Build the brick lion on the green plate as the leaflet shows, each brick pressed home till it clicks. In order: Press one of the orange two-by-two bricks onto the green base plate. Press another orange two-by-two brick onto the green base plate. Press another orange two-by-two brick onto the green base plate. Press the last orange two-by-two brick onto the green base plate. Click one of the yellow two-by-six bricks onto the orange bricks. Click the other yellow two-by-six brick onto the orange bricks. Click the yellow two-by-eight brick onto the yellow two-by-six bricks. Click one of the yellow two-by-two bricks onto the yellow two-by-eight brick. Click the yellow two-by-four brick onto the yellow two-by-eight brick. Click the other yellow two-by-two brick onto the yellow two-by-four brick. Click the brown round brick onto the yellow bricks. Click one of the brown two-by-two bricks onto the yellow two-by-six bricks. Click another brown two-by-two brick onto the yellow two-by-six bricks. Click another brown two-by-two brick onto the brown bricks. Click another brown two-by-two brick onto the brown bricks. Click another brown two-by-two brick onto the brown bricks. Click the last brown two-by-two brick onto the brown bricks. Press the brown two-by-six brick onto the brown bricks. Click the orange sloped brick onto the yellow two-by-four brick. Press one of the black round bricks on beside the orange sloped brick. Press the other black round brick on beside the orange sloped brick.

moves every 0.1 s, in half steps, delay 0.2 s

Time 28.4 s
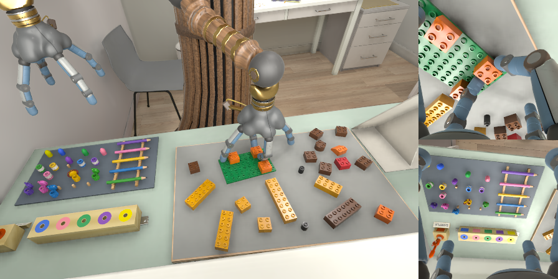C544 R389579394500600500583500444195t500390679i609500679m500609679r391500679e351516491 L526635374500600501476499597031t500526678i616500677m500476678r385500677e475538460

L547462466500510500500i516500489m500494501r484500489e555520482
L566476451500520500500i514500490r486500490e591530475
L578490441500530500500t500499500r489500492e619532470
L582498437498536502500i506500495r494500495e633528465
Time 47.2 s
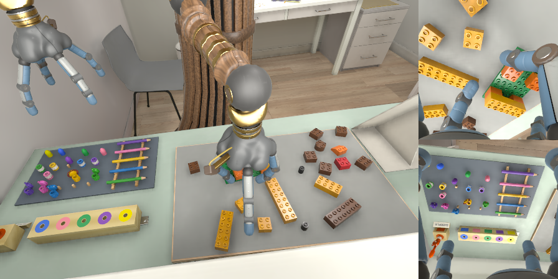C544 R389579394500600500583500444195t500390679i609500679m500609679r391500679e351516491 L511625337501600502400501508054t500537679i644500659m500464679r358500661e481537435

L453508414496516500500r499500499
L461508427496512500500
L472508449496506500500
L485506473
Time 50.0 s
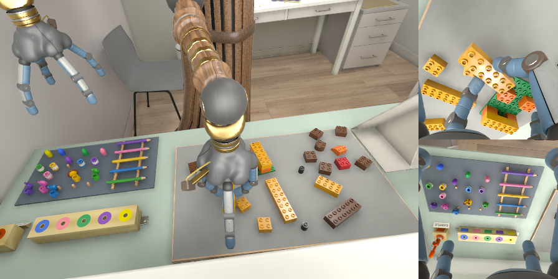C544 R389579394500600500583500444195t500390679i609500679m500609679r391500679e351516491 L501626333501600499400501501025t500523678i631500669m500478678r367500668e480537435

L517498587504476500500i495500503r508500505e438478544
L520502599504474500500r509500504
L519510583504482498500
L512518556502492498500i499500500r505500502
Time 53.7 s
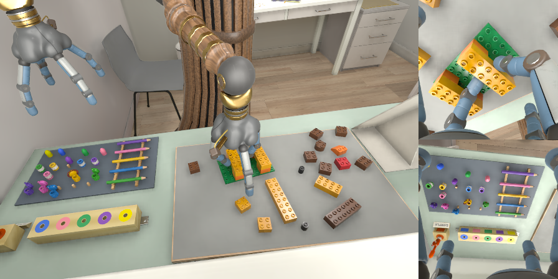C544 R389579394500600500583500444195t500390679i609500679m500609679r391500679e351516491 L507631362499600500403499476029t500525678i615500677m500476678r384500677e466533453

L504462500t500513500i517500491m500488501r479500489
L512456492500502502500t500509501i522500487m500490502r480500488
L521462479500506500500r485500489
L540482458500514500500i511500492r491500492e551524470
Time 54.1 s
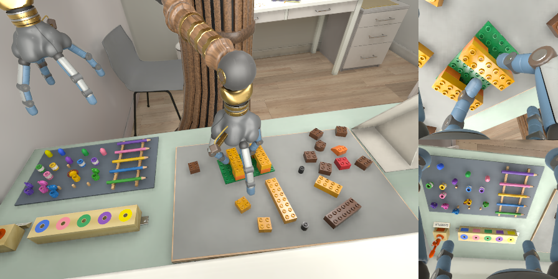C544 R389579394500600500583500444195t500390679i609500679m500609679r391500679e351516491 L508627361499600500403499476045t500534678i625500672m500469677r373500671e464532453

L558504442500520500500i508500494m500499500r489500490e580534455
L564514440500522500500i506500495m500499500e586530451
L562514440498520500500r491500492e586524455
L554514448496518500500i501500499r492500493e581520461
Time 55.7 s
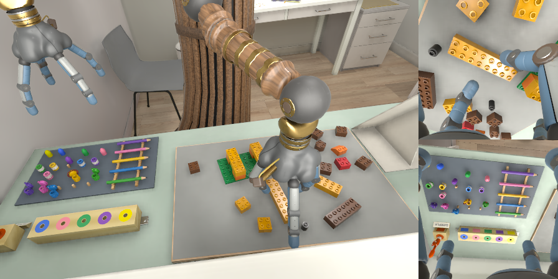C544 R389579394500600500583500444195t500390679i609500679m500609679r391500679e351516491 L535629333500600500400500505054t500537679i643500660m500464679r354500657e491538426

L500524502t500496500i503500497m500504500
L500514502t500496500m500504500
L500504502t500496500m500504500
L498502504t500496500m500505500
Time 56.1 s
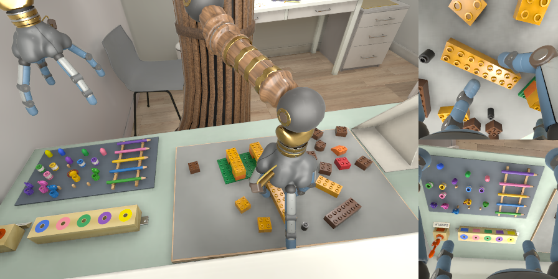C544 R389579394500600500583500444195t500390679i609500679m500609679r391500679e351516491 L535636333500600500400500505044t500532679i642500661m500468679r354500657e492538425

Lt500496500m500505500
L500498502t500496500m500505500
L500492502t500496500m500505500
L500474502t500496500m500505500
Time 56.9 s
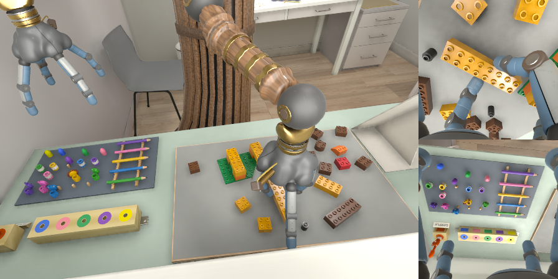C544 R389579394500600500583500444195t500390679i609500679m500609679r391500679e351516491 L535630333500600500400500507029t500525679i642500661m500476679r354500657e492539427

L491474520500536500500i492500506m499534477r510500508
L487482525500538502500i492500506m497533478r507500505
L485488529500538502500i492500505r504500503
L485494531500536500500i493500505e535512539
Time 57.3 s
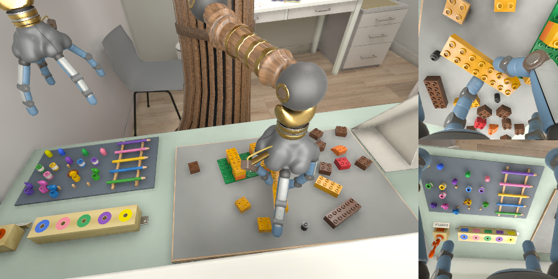C544 R389579394500600500583500444195t500390679i609500679m500609679r391500679e351516491 L533623336501600499404501529025t500523677i635500666m502478677r366500668e496541433

L485498531502536500500
L485498527502530502500i496500502
L489498522500524502500i501500500e569510531
L493496518500520502500
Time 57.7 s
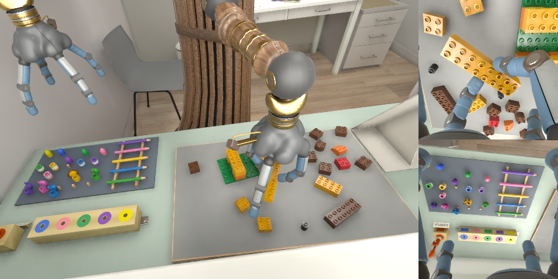C544 R389579394500600500583500444195t500390679i609500679m500609679r391500679e351516491 L530621341501600499417501555025t500523677i628500672m502478677r370500671e505544443

L493496522500524502500i498500501m496533478r501500500
L487496531500530502500
L487498538500536502500
L483496537500538502500i497500502r504500502
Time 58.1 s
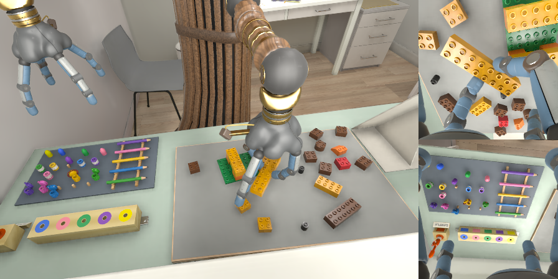C544 R389579394500600500583500444195t500390679i609500679m500609679r391500679e351516491 L527621344501600499428501569025t500523677i627500672m502478677r371500671e525546449

L481496533502538502500i497500501r507500504
L481496531502536502500
L483496531500536502500i499500500r506500503
L485496531500536502500i497500501e548488506
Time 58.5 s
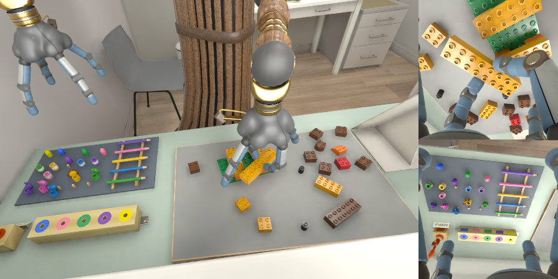C544 R390579394500600500583500444195t500390679i609500679m500609679r391500679e351516490 L524620352501600500453501588025t500523677i622500675m501478677r376500673e546543455

L485496533500538502500t501476485i496500502r503500501e546486504
L483496533502538502500r503500501e540486502
L481502533500530502500i496500501m496533478r503500501
L483516529500518502500
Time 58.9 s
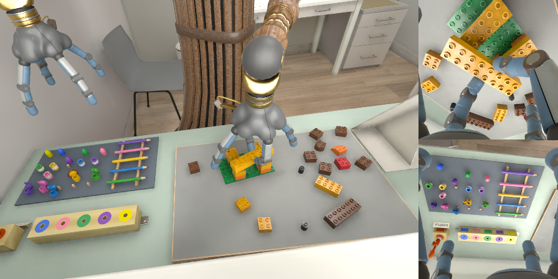C544 R389579394500600500583500444195t500390679i609500679m500609679r391500679e351516491 L520620358500600499476501597025t500523677i619500676m501478677r381500676e555540457

L489518522500508500500
L492510512
hold
hold
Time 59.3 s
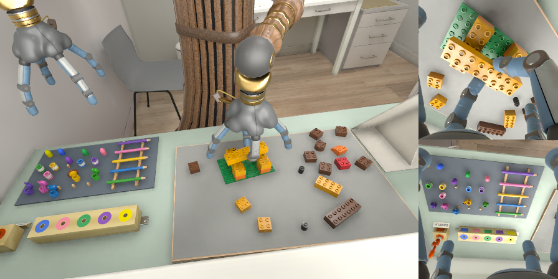C544 R389579394500600500583500444195t500390679i609500679m500609679r391500679e351516490 L517623364500600499492501600026t500523677i615500677m499478677r384500677e560538458

hold
L502498502504506510500
L504498502505510518500
L506498502503508514500
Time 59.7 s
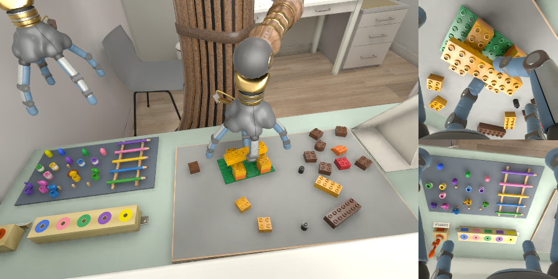C544 R389579394500600500583500444195t500390679i609500679m500609679r391500679e351516490 L517623364500600499492500600026t500523677i615500677m499478677r384500677e560538458

hold
Lm499533478r501500500
hold
hold
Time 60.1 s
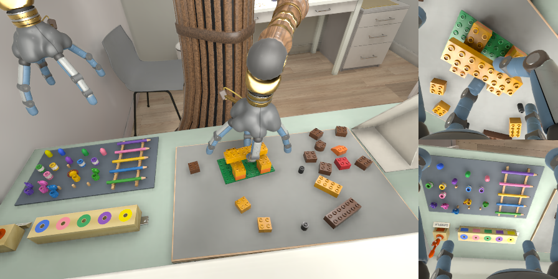C544 R390579394500600500583500444195t500390679i609500679m500609679r391500679e351516491 L517623364491600502498497600026t500523677i615500677m499478677r384500677e562538458

L498500502
L496504504
L496506504
L500504504
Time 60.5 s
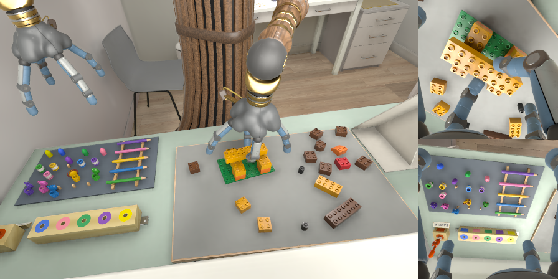C544 R389579394500600500583500444195t500390679i609500679m500609679r391500679e351516490 L517623364491600502498497600026t500523677i615500677m499478677r385500677e561538458

L502502500
L506500498
L502500502
L498500508
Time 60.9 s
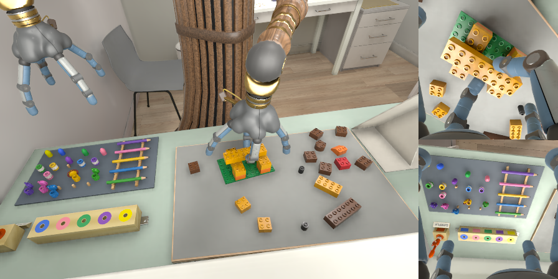C544 R389579394500600500583500444195t500390679i609500679m500609679r391500679e351516490 L517624364491600502498498600026t500523677i615500677m500478677r385500677e561538458

L498502506
L500504502
L500508500
L500512500
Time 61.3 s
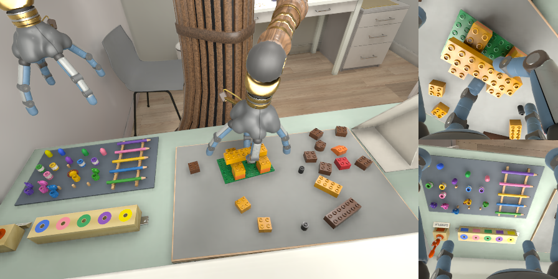C544 R389579394500600500583500444195t500390679i609500679m500609679r391500679e351516490 L517625364491600502498498600026t500523677i615500677m499478677r385500677e561538459

L500512500
hold
hold
L500516502m499532479
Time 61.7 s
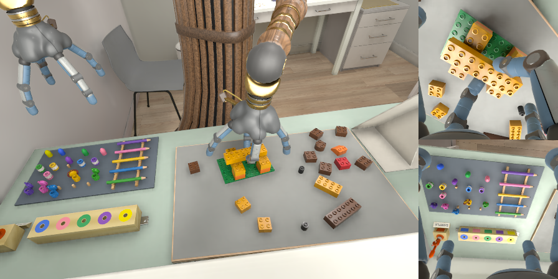C544 R389579394500600500583500444195t500390679i609500679m500609679r391500679e351516490 L517625364491600502498497600025t500523677i615500677m499478677r385500677e561538458

L500522502t500476486m501534477
L500524500
L500524502
L502524502
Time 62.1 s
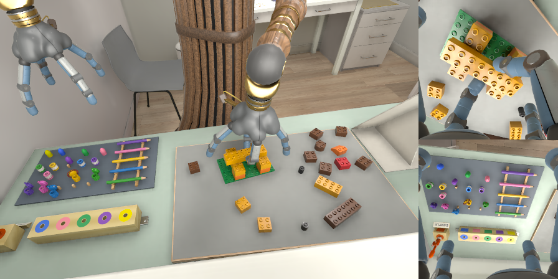C544 R389579394500600500583500444195t500390679i609500679m500609679r391500679e351516490 L517626364491600502497498600025t500524677i615500677m499479676r385500677e560538458

L502522502m501532480
hold
hold
L502512502t500487493m501517491e504498496
L502504502t500501500m500501500
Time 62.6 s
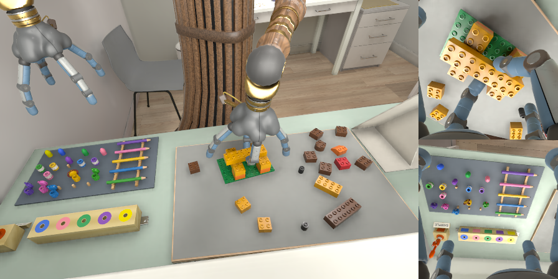C544 R389579394500600500583500444195t500390679i609500679m500609679r391500679e351516490 L517627364491600502497498600025t500524677i615500677m499479675r385500677e560538458

L502502502m500499500
L502502504t500501500m500499500
L500498504t500501500m500499500
L500492502t500502500i502500499m500497500r498500499
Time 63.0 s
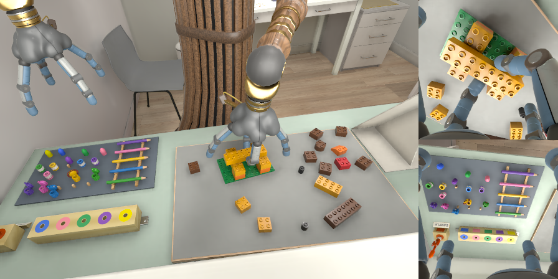C544 R389579393500600500583500444195t500390679i609500679m500609679r391500679e351516490 L517627364491600502497497600029t500527678i615500677m499478676r385500677e561538458

L500478502t500509500i514500493m501489501r486500493
L500464500t500509500i517500491m501487502r479500489
L498458492498496498500i521500488
L495460478498488498500t500503501i515500490r484500489
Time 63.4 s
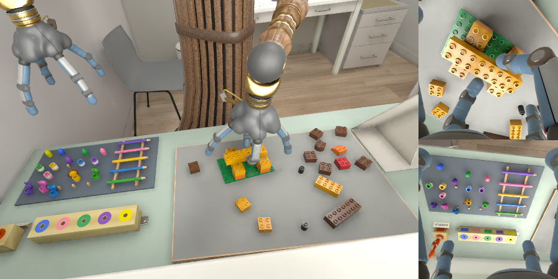C544 R389579394500600500583500444195t500390679i609500679m500609679r391500679e351516490 L517624364491600502498498600041t500532678i622500674m499472677r378500674e561538458

L488478456500480496500i512500491r489500491
L484496439500474494500i509500493e420526457
L482506439500474494500r495500495e416524457
L486508446500476496500
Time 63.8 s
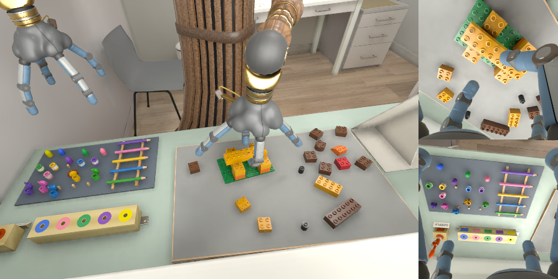C544 R390579394500600500583500444195t500390679i609500679m500609679r391500679e351516490 L516617356493600501487498599053t500537679i641500662m500464678r358500661e556540456

L488508454498478496500i501500499
L491508466498482494500e449506472
L493506474498486496500e487498470
L495504476498488496500e513494468
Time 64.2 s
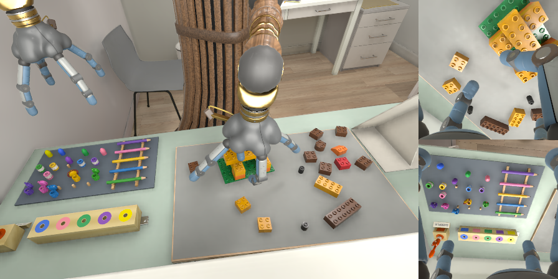C544 R389579393500600500583500444195t500390679i609500679m500609679r391500679e351516490 L513619344495600501469498595054t500537679i646500658m500464678r355500658e538544448

L495504476498488496500e525490463
L493504474498490498500e528488459
L493508468498488498500e538482447
L490516456500484498500e547472426
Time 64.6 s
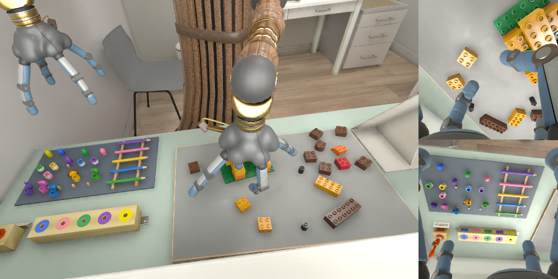C544 R390579394500600500583500444195t500390679i609500679m500609679r391500679e351516491 L512621339498600500460499592054t500537679i646500657m500464678r354500657e539543441

L490522452500484498500e543468418
L493528466e522478443
L495528486498498502500e503490474
L498516500e498496492
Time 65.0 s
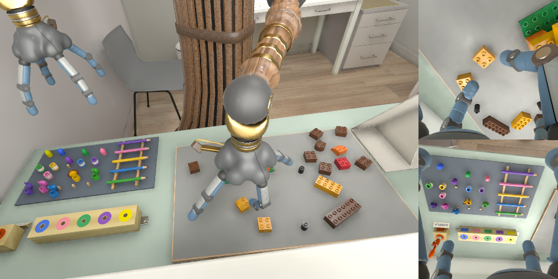C544 R390579394500600500583500444195t500390679i609500679m500609679r391500679e351516491 L510625329501600501451500587054t500537679i646500657m500464678r354500657e547538426

hold
L500498504498500500500
hold
L500504502t500496500m500502501
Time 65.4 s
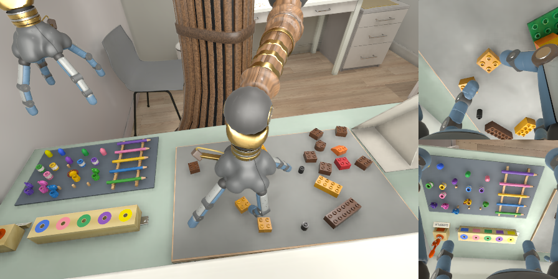C544 R389579394500600500583500444195t500390679i609500679m500609679r391500679e351516491 L510628328500600500450500587054t500537679i646500657m500464678r354500657e548536423

L498518506t500495500m500503501
L496528508500498500500t500495500m500504501
L496530506t500495500m500505500
L500524504t500495500m500506500
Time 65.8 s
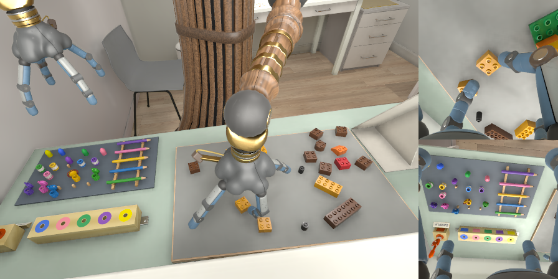C544 R390579393500600500583500444195t500390679i609500679m500609679r391500679e351516491 L510631328500600500450500587048t500533679i646500657m500465679r354500657e547536423

L500512502t500495500m500506500
L500504502t500495500m500506500
Lt500495500m500506500
Lt500495500m500506500
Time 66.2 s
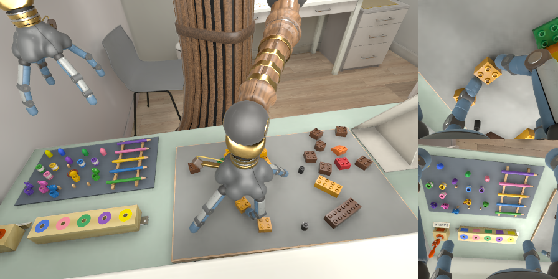C544 R389579394500600500583500444195t500390679i609500679m500609679r391500679e351516491 L509636329500600500450500586035t500526679i646500657m500472679r354500657e546536422

Lt500495500m500506500
L500492504t500494497i499500501m500509495r501500501
L500474508t500485491i494500505m500523486r503500503
L505458516500502500500t500476484i493500506m500536475r506500505
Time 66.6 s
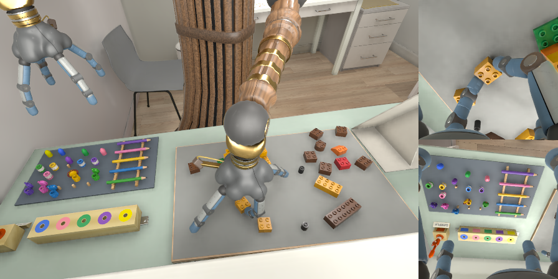C544 R389579394500600500583500444195t500390679i609500679m500609679r391500679e351516491 L509636329500600500450500586028t500523680i646500657m500475681r354500657e547536422

L513454530500506500500t500474483i492500506m501537474r508500506e490516542
L518458541500510500500i492500506r508500506e482522557
L518460547500512500500i492500506r508500506
L520464547502512498500i492500505r508500505
